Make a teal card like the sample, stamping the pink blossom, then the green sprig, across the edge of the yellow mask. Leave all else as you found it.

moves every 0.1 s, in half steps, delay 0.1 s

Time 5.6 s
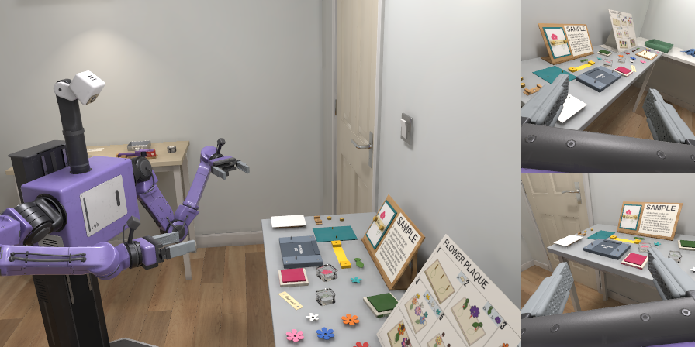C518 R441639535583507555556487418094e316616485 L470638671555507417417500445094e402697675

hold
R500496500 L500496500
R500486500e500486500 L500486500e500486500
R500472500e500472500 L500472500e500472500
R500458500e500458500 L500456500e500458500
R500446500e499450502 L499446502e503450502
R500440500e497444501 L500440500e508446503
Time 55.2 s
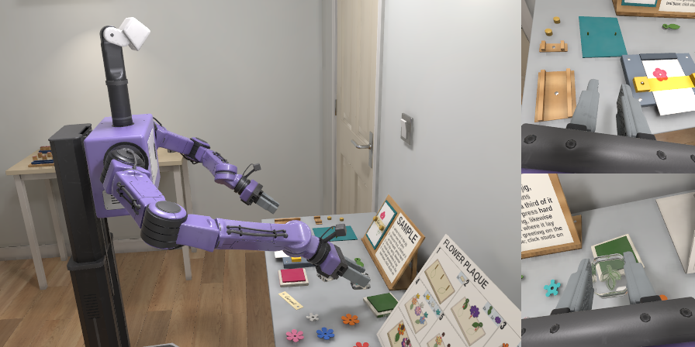C518 R558664517582558503504500400039e438606489 L505661632580557481477500403025e427627719

R503502499
R520506499
R542514495
R564524496499500497500
R572534494
R562540494
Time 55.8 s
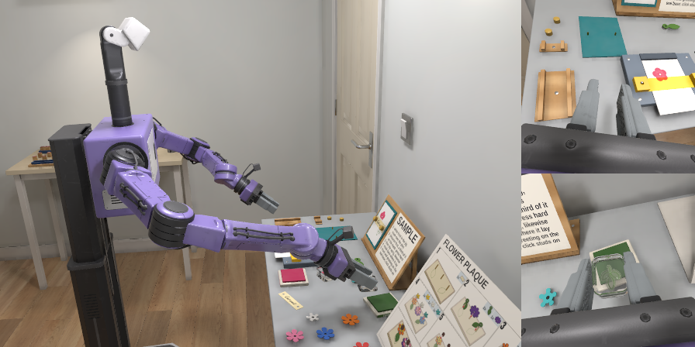C518 R566667516582557504505500400039e446609495 L505661632580557481477500403025e427627719

R545540495500502500500
R522536496
R508532498
R501526498e504518512
R500520500e503514509
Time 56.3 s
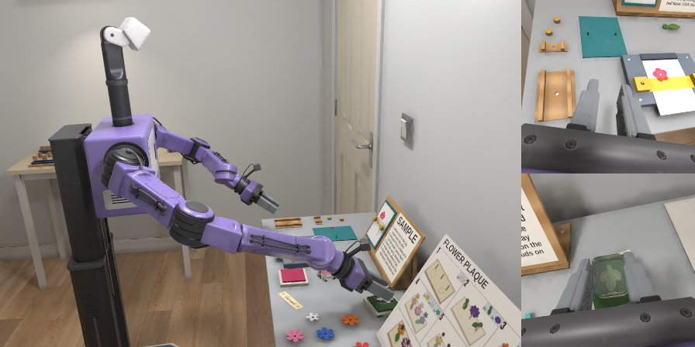C518 R574675515582557503504500400039e452613503 L505661632580557481477500403025e427626719

R498518499501500503500e501510506
hold
hold
hold
hold
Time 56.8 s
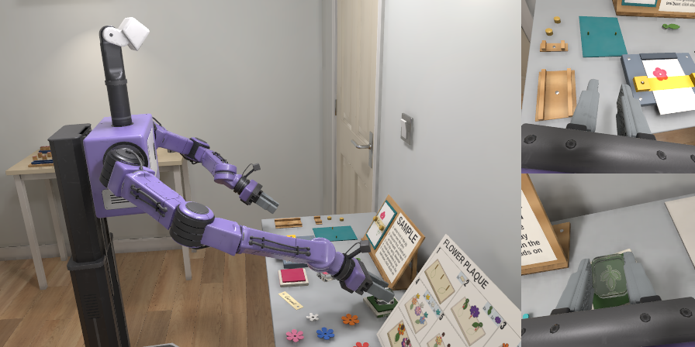C518 R574675516582557503504500400039e452613503 L505661632580557481477500403025e427627719

R498506499499500502500 L499498529500502500500
R497494501 L497496561500504500500
R493478507 L489494600500506500500
R486462520500498500500 L484490618500506500500e411454579
R469456549501496498500 L481490616500506500500e409452571
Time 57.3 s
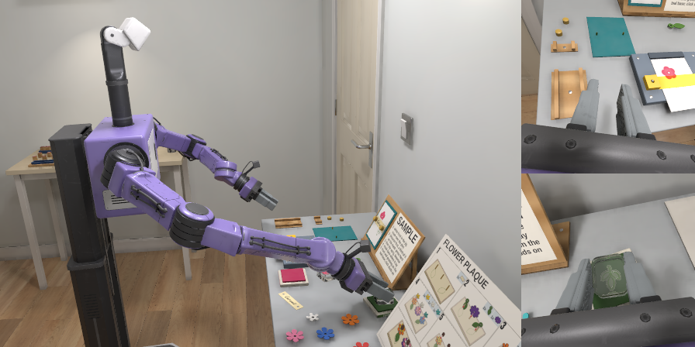C518 R574674516582558503504500400039e450612501 L504660643579557479474500403025e416621730

R449466574501492498500 L483490598500506500500
R433480600500490500500 L491496559
R426490614500488500500 L498496528
R421492625500488500500
R417494627500488500500e481512489 L502500501
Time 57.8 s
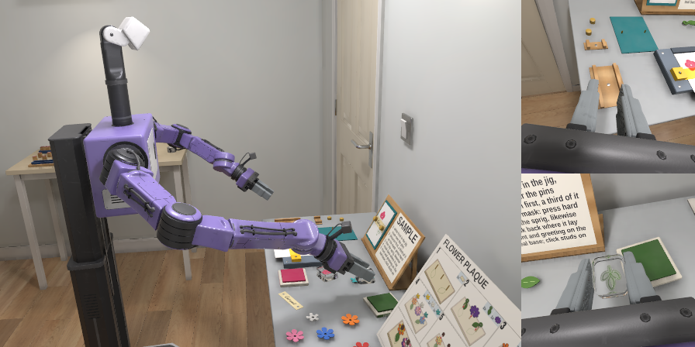C518 R561668535582557508510500401039e444610495 L501659659579557476471500404025e406615737

R416492629500488500500
R417494627500488500500
R417494627500488500500
R417494627502488501500
R417494627502488501500
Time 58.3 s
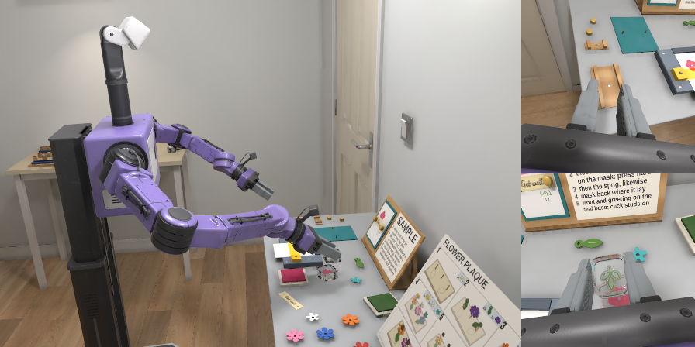C518 R542666563581557515519499402039e443613495 L502659659579557476471500404025e406615737

R417494627500488500500
R417494627500488500500e527528535
R417494627500488500500e531532543
R417492627500488500500e533534550
R415492626500488500500
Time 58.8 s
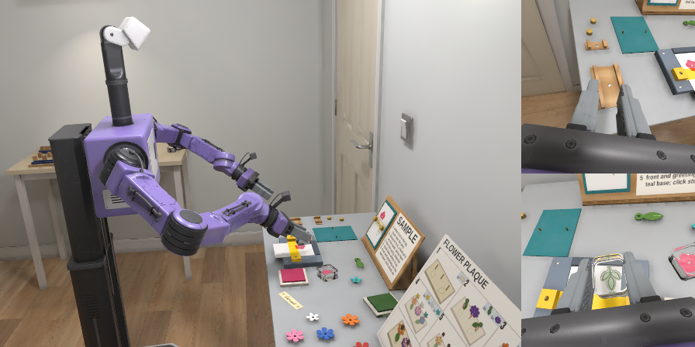C518 R523665591579557522527500404039e449619503 L502659659579557476471500404025e406615737

R415492626500488500500
R417492627500488500500
R418494626500488500500
R418494621502488501500e536528593
R428494608502490501500e527524587
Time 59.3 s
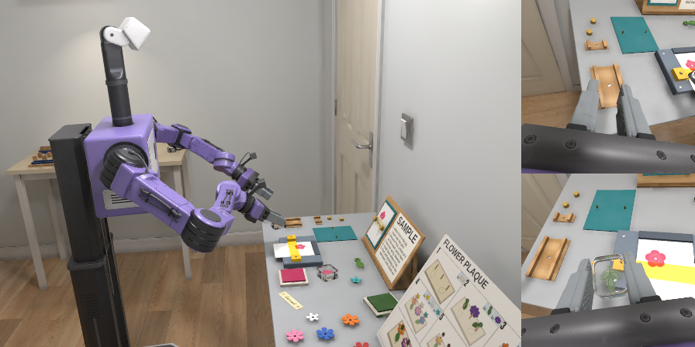C518 R505663618577557529536499407039e459624521 L502659659579557477471500404025e406615737

R438494589502490501500e520518577
R462496554500494500500e512510550
R483498525
hold
hold
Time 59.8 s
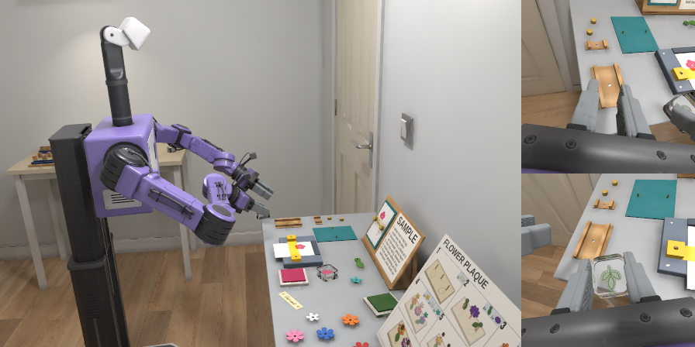C518 R495662633575557533541500409039e461627531 L501659660579557476471500404025e406615737

hold
B501500499
B510500489
R500500500 B524499473
R504502498 B538499457
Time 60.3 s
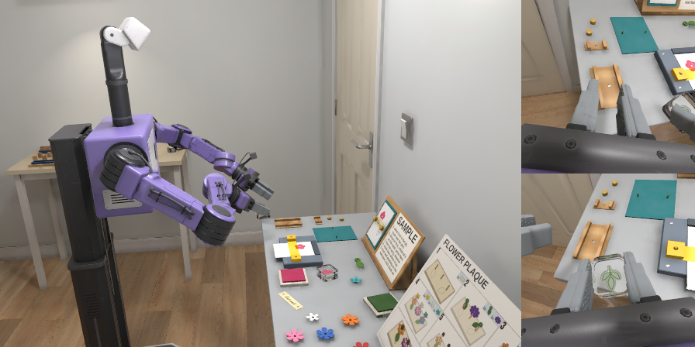C518 R497661631576557532539500408039e463627529 L504658658579557475470500405025e414615736

L512508496 B543498453
R508504496 B538499459
B524499473
B508500486
R486492503 B500500481
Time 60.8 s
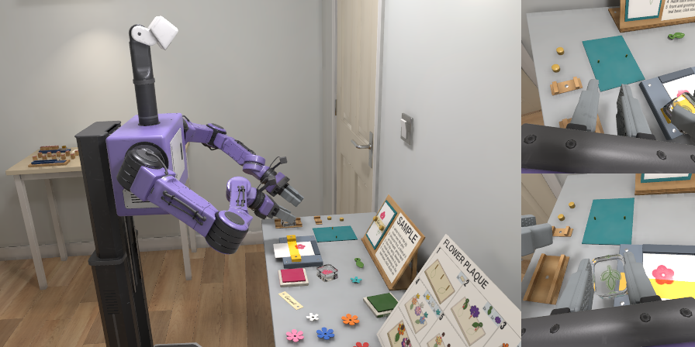C518 R518663615579558522527500404039e468627519 L529660641574558465457500410025e445615732

B498500465
B500500448
L507504493 B500500440
R503502495 B501500442
B500500454
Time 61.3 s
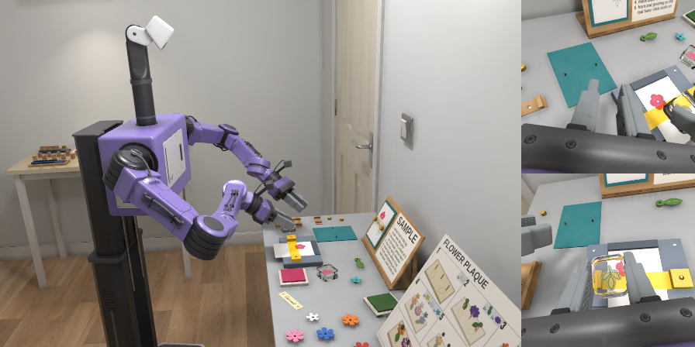C518 R516663596581558509511500401039e451627508 L531659619568557454444500417025e465615721

L495496504 B500500473
R499498504
L503500507
R502500504
hold
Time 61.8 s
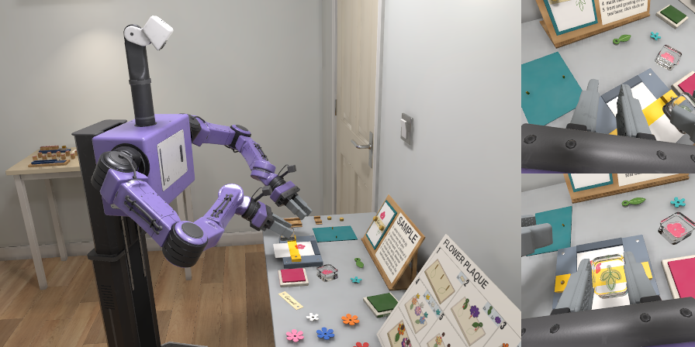C518 R515662588582557503504500400039e446627506 L531659611564557449438500421025e470615718

hold
L498500499
hold
hold
R500512500
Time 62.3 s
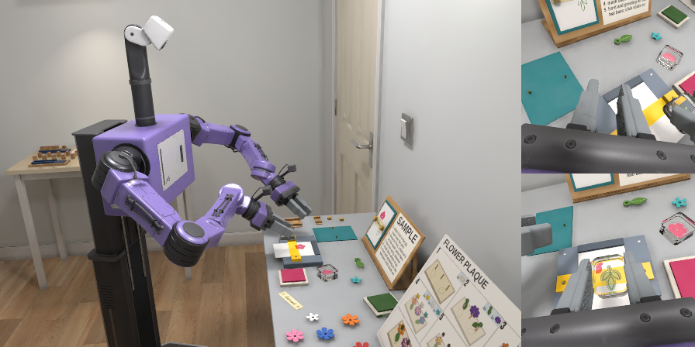C518 R515662588582557504504500400039e446627506 L531659611565557449438500421025e470615718

R498524499 L500498500
R497538501500498500500
R497544501
R498546499
R498544499
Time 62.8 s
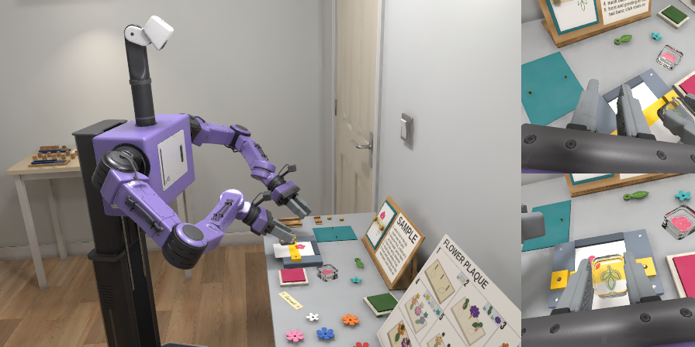C518 R514669588582557504505500400039e444630506 L531659611565557449438500421025e470615718

R498536499
R499532502501500503500
R500528500
R500526500499500504500
R498532499
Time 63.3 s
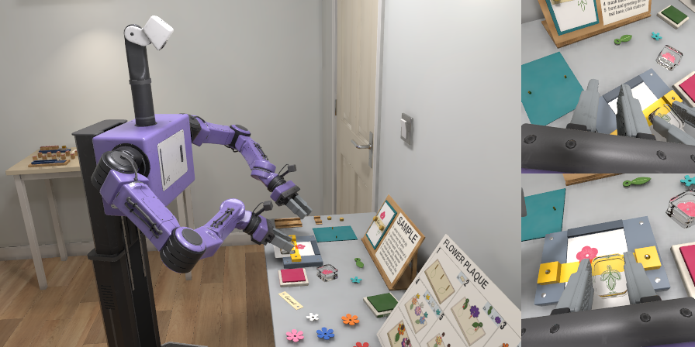C518 R514675588582557504505500400039e443632507 L530658611565557449438500421025e470615718

R498536499
hold
hold
R498526499
R498516499500500507500
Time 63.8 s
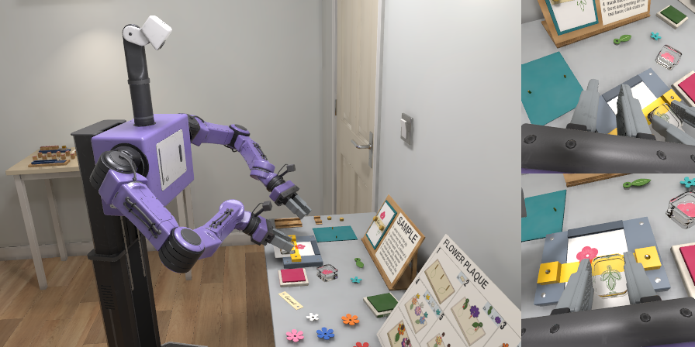C518 R514675588583556504505500400039e443632507 L530658611565557449438500421025e470615718

R498500499501500506500e497502498
R499484497
R501468491501498503500
R506456480
R515462454499494497500
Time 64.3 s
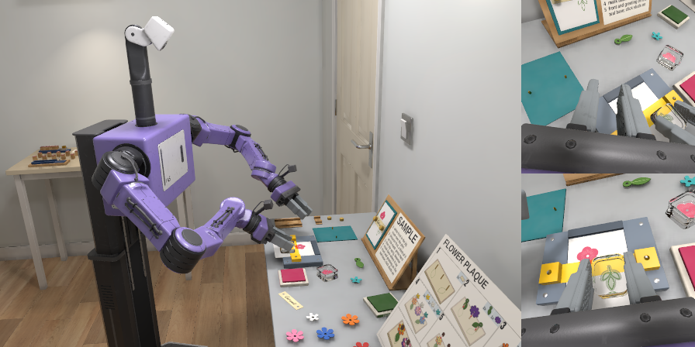C518 R515672588581558505506500400039e443630505 L531659611565557449438500421025e470615718

R525476425500492500500
R536490396500488500500
R542498380500486500500
R543502372500484500500
R542502369500484500500
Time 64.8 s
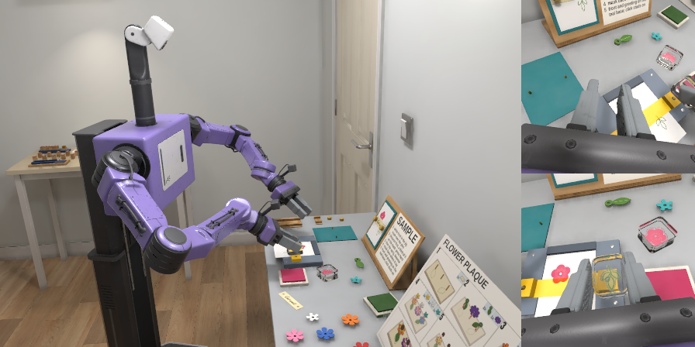C518 R521668569581558511514500401039e432622490 L531659611565557449438500421025e470615718

R542502369500484500500e437460447
R544504370500484500500
R543504372500484500500
R541506375501484498500
R536516391501486498500
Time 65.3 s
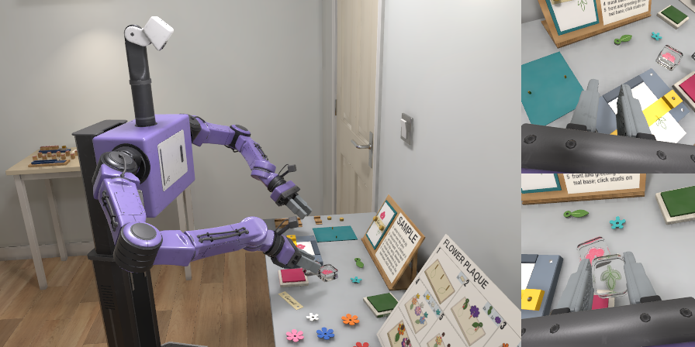C518 R531669540579558521526500403039e422612481 L531659611565557449438500421025e470615718

R529528413501490498500
R519542445500494500500
R509548470
R502542490
R499530497
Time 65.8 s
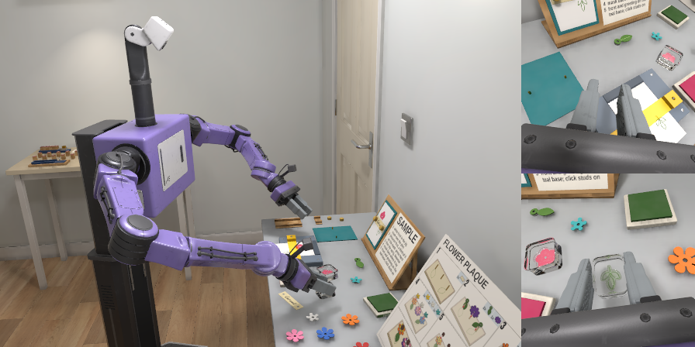C518 R536676524577558526532500405039e423611481 L531659611565557449438500421025e470615718

R500514500
hold
hold
R499502502500500500521
hold
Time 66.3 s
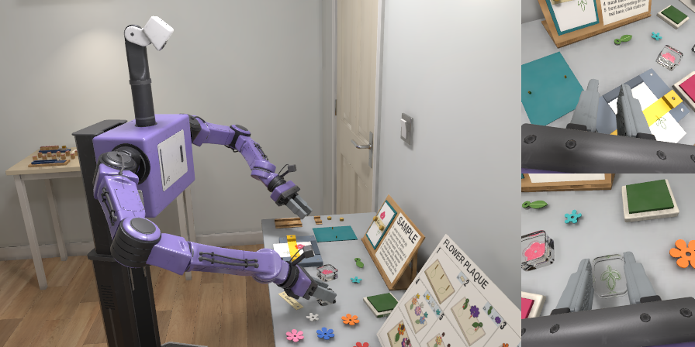C518 R536679524578557526532500405043e423612481 L531659611565557449438500421025e470615718

hold
hold
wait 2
R496490499 L493504500502514501521
R491480496 L483508500503530502500
R483466493 L472510502505548503500
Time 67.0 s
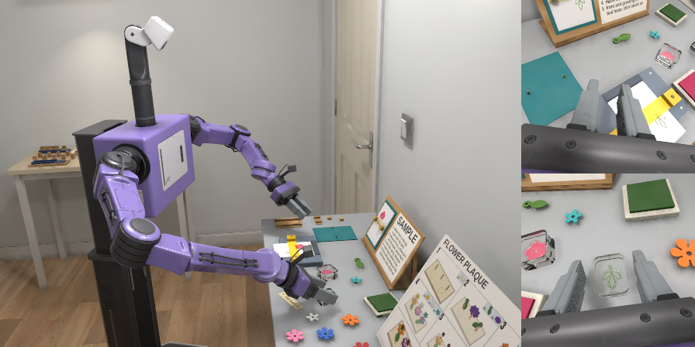C518 R536678524578557526532500405060e423611480 L530659611560558445433500426047e469613719

R479460492 L466512503505558503500
R477458494 L463510504505562503500
R479462495 L465510505505562503500
R486472495 L467510506505562503500
L467510506503562502500
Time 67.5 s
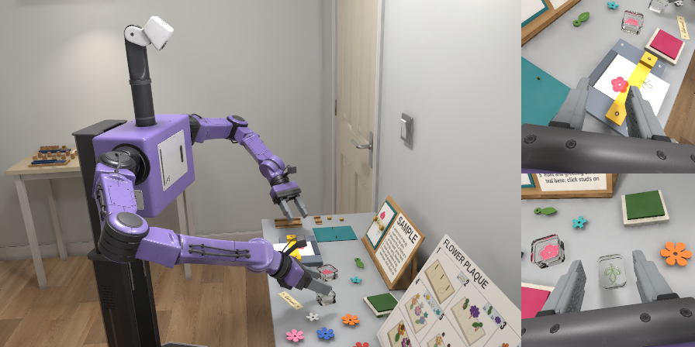C518 R531670523578557526532500405060e417606477 L522662612530563428407501463046e468604723

L465510505503560502500
L468508504503552502500
L477502501502538501500
L487500501
hold
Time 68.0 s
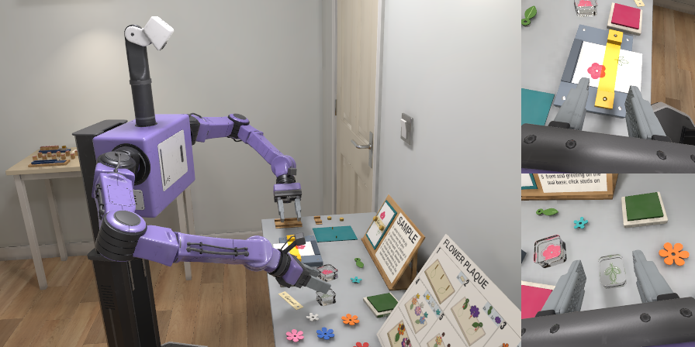C518 R531669523578557526532500405060e417606477 L516664612503564423400500496046e470604721

hold
hold
L499518497
L500534493
L501550488
L503552485
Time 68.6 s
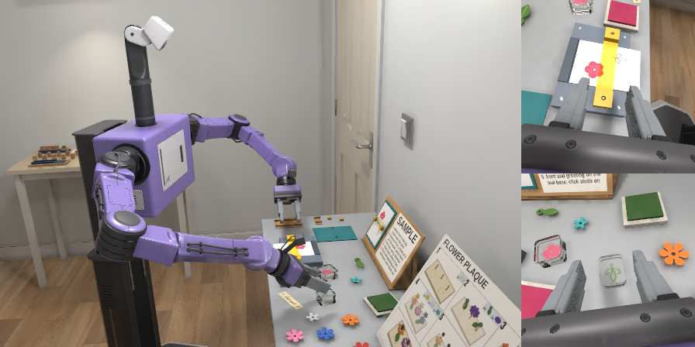C518 R531669523578557526532500405060e417606477 L516667612503564423400500496046e471606720

L503550485
L501542484
L500530486
L501522488
L499512494
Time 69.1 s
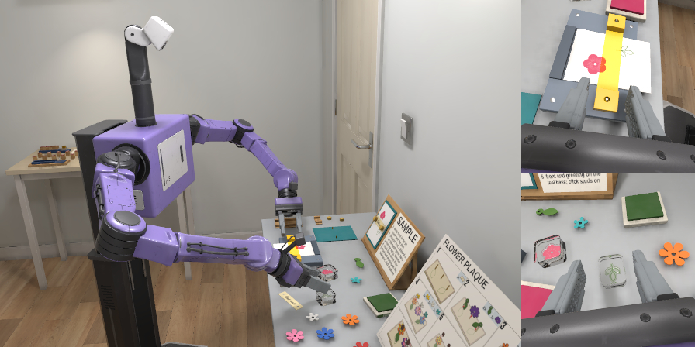C518 R531669523578557526532500405060e417606477 L517677608503564423400500496046e474610716

L499506497
hold
hold
hold
L500500500500500500460
L500498500500500500460
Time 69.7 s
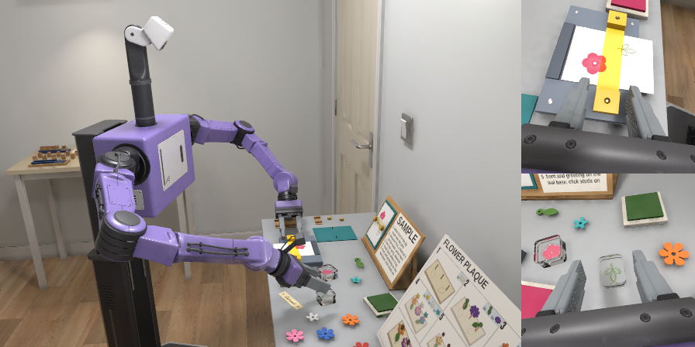C518 R531669523578557526532500405060e417606477 L517678608503564423400500496046e474610716

L500498500500500500460
L500500500500500500490
L500500500500500500490
L500500500500500500490
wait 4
L500492500
L500482500
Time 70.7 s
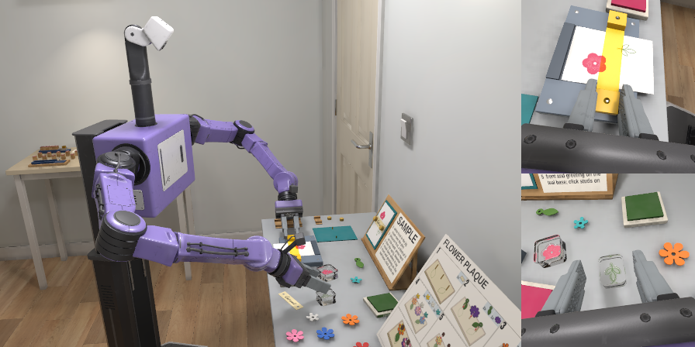C518 R531669523578557526532500405060e417606477 L517678608503564423400500496029e474610716

L502470501
L506464499
L522464496
L546472493
L580486487e529512464
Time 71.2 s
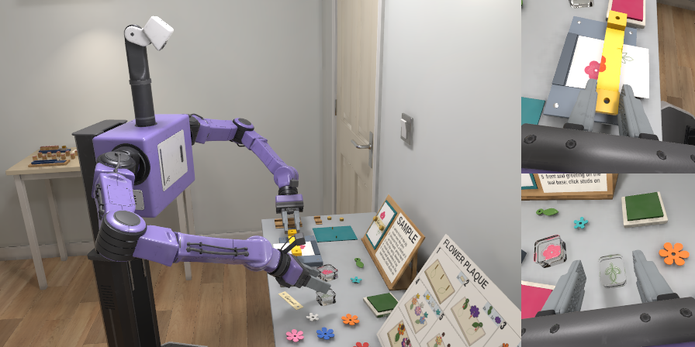C518 R531669523578557526532500405060e417606477 L519671608503564424400500496029e475608716

L607498482e542524444
L627508478
L631514479
L617524482
L593536484
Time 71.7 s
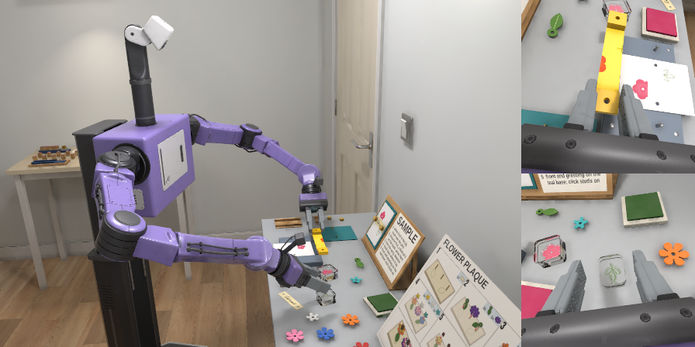C518 R531669523578558526532500405060e417605477 L544672604502564423400500497029e485613700

L560548491
L532552496
L512544501
L502532501
hold
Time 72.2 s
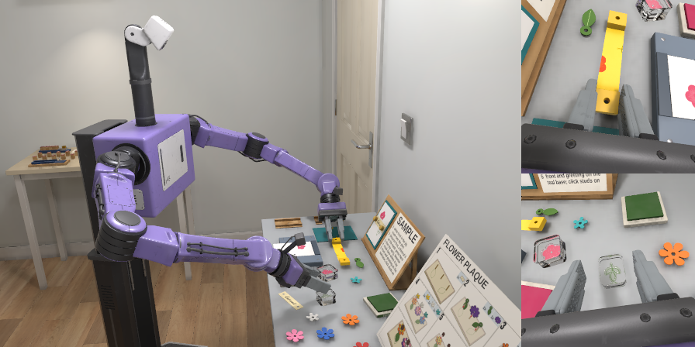C518 R531669523578558526532500405060e417605477 L554681602503564423400500497029e488619690

L500506500
hold
hold
L500502500500500500517
hold
hold
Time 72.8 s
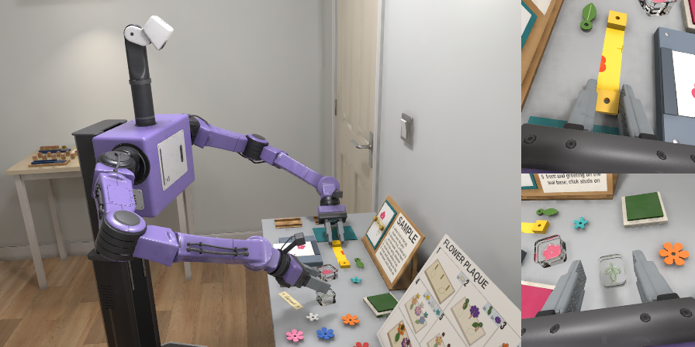C518 R531669523578557526532500405060e417605477 L554683602503564424400500496046e488619690

hold
hold
hold
L499484509
L496468517501498498500
L484448520508496491500
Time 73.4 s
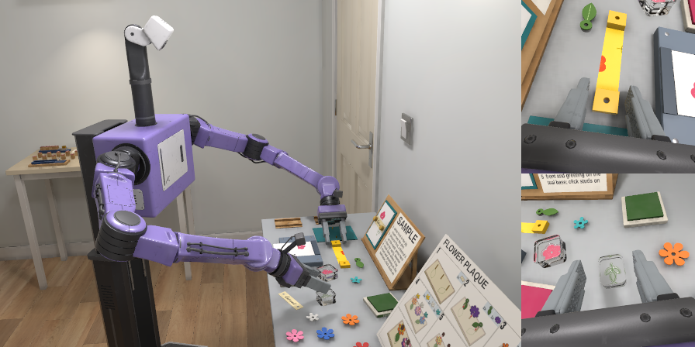C518 R531669523578557526532500405060e417605477 L554680603503564424400500496046e488618692

L467440516514492483500
L446442504522486472500
L431450494527482465500
L424454484527482461500
L423456481527482461500e498432520
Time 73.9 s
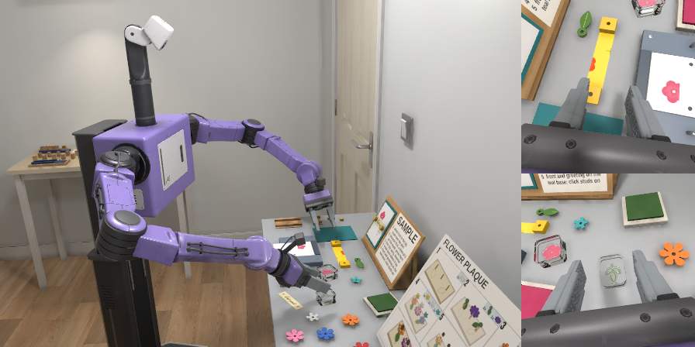C518 R531669523578557526532500405060e417605477 L543669604525573437403523488046e484603705

L424460479527482461500
L420462479530480457500
L416466478533478452500
L411484477535474446500
L409506476535474446500
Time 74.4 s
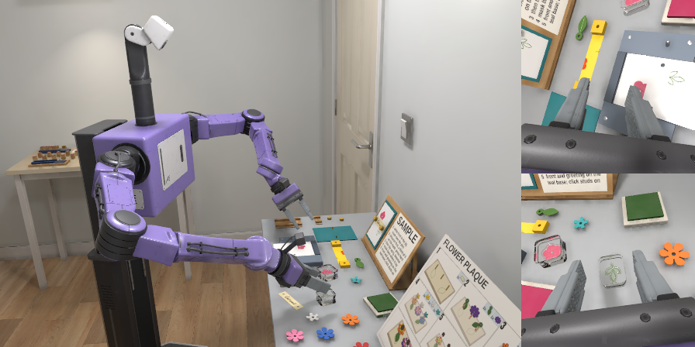C518 R531669523578557526532500405060e417605477 L524662600558572461419556484046e488597701

L408528475535474446500
L405540476536474447500
L401546478538474449500
L403546479537476450500
L413540481531478456500
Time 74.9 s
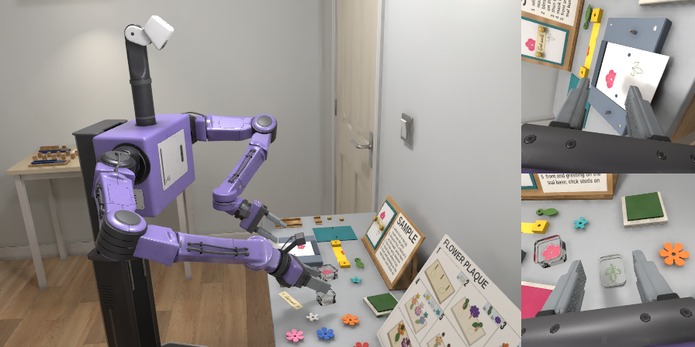C518 R531669523578558526532500405060e417605477 L503670595587549491450586492046e497596656

L428532484525482464500
L455518491516488477500
hold
hold
hold
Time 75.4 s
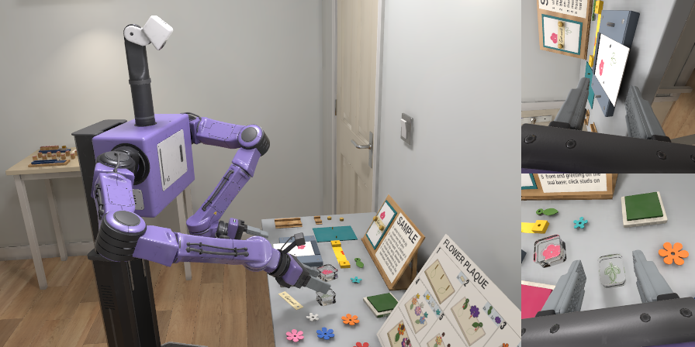C518 R531669523578557526532500405060e417605477 L494674592594534503466594499046e488597630

hold
L508510498500498500474
L519520496
L531528497
L537528499
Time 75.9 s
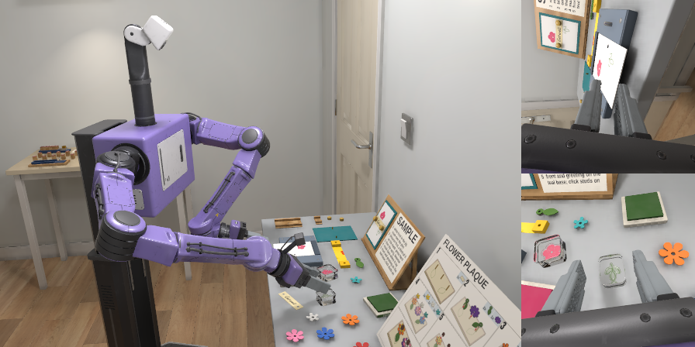C518 R531669523578557526532500405060e417605477 L497676592594534504466594498020e489600631

L537524499
L534516500
L527508499
L520504502
L512502501
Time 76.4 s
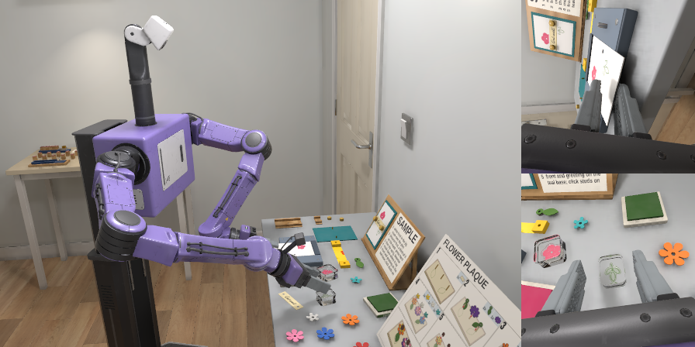C518 R531669523578557526532500405060e417605477 L504680592594534504466594499020e491603636

hold
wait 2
L500498500502502501497
hold
L500498500500500500500
L500500500
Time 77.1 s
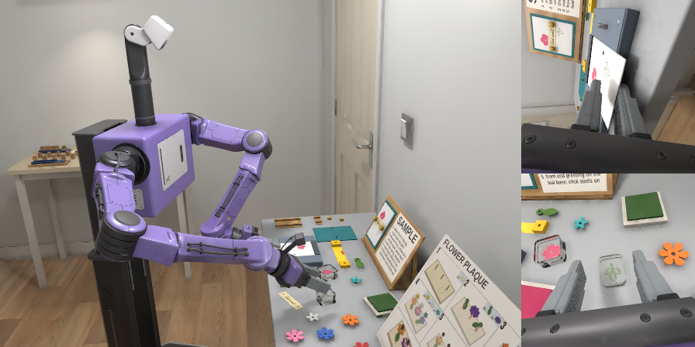C518 R531669523578557526532500405060e417605477 L505680592594534504466594499020e491603637

hold
L500500500500500500497
hold
L500500500500500500497
Le503504507
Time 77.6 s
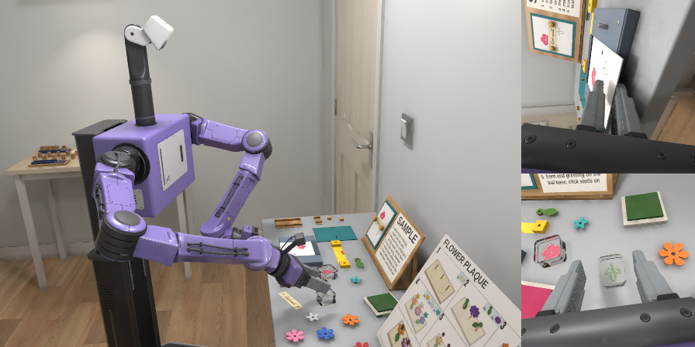C518 R531669523578557526532500405060e417605477 L505680592594534504466594499011e491603637

L500500500500500500497
hold
L500500500500500500497
hold
hold
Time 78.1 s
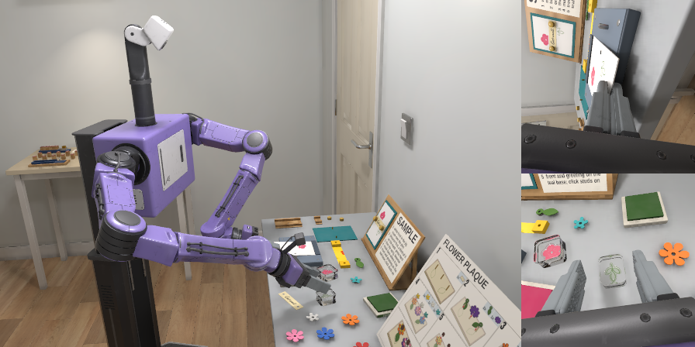C518 R531669523578557526532500405060e417605477 L505680592594534504466594499004e491603637

hold
hold
R507494532500490500500 L497490501501500503509
R514486568500482500500 L497476501
R524476609500472500500e555490519 L494454501
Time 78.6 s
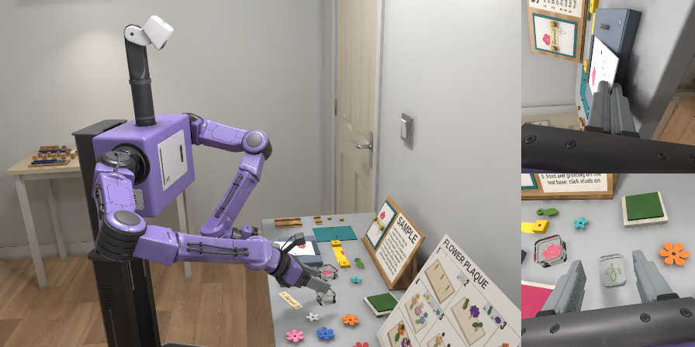C518 R531669525577557528534500406060e420605478 L504679592594534504466594499004e491602637

R527472630500466500500 L496440502
R530468643500462500500 L500432507500500500509
R531466645498460499500 L511436515500500500500
R530468647500460500500e593460555 L539454535499500502497
R530468647500460500500e586480562 L569474555501500503500
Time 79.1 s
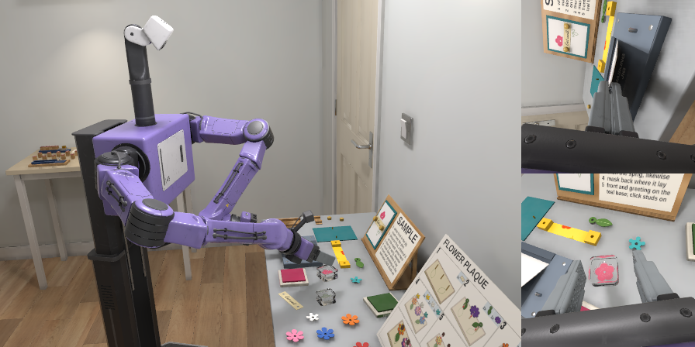C518 R538662554567557548558500419060e438599487 L505666593594535504465594499001e494591642

R530468647500460500500 L594494575499500504500
R528466649500460500500 L609506585499500504500
R525470646500460500500 L613514590499500504500
R524468641500462500500 L615514590499500504500e496510639
R523472625500466500500 L611516586499500504500e488510623
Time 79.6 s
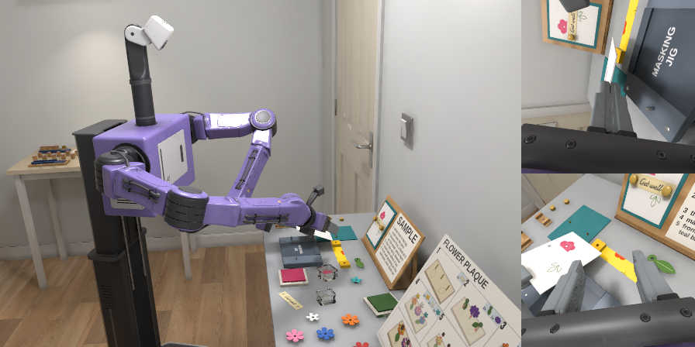C518 R544656587549558565580500440060e454602503 L527666610592538504462592499000e497590671

R519476603501472498500 L602518581499500504500e482514607
R510486563501482498500 L578520564
R502492528 L554520542501500503500
L527514521
R499498497
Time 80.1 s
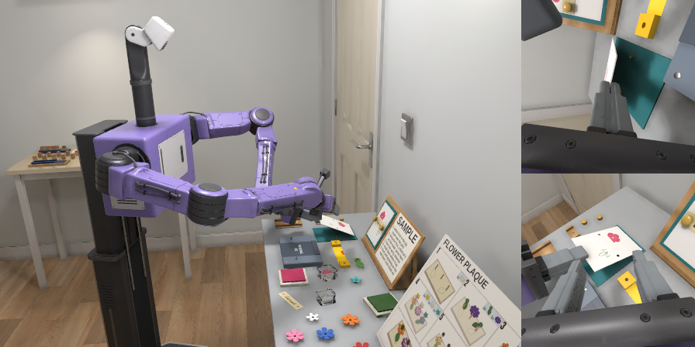C518 R547652604538558572589500454060e460605514 L545670625591541504459591498000e494593687

hold
L500500500
hold
hold
L497502498
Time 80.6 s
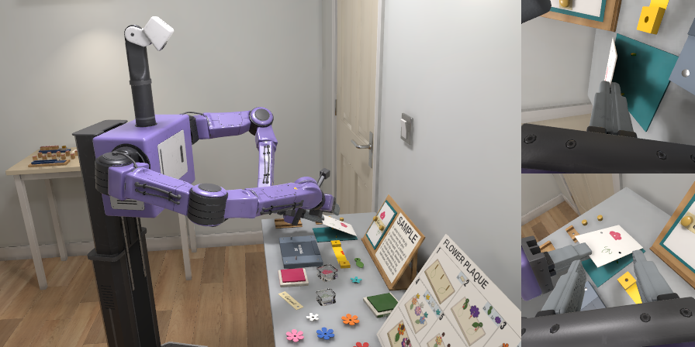C518 R547652604538557572589500453060e460605514 L546670626591541504459591498000e494593687

L494504498501498498500
L492508497
L491512499502498497500
L490516498
L490520498
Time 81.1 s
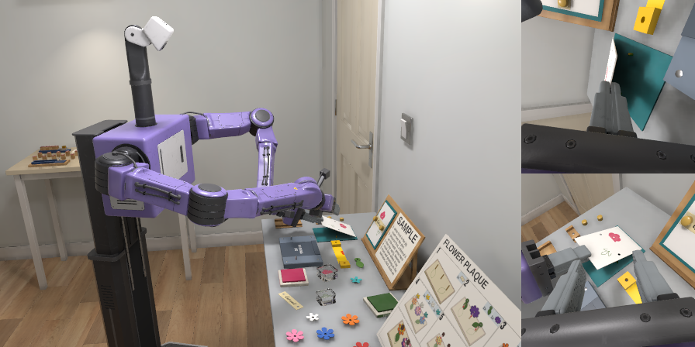C518 R547652604538557572589500453060e460605514 L545672625592540505460592499000e495594685

L491524499
L490528500
L490528500
L493526500
L494524501
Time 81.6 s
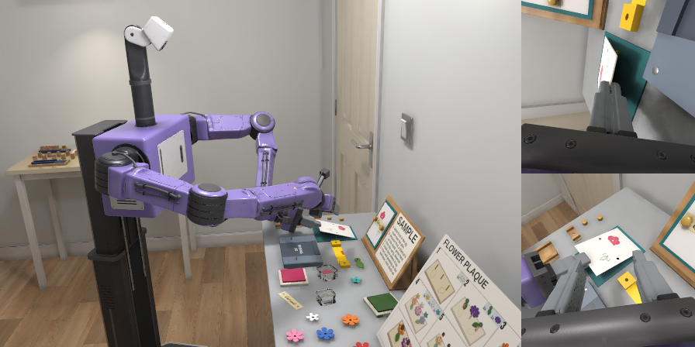C518 R547652604538557572589500453060e460605514 L543677625592539505461592499001e495598682

L494522501
L496520499501500503509
L497514501
L498508499
L500502500501500503509
